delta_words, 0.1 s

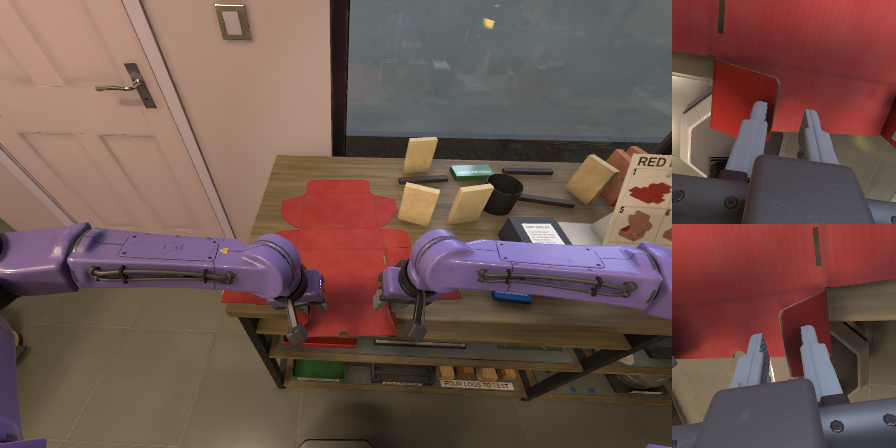R 105 544 283, -26 95 17, 97 26 2, 30. L -48 544 278, 25 95 19, 97 -25 2, 30. Base. Head 0 47. Camera 1395, 0 73 68, 100 0 0

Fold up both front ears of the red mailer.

R left 19 down 28 away 2 tipnear 7 ccw 2 tipleft 7 L right 18 down 29 away 4 tipnear 7 cw 2 tipright 7 close 1 B500500500
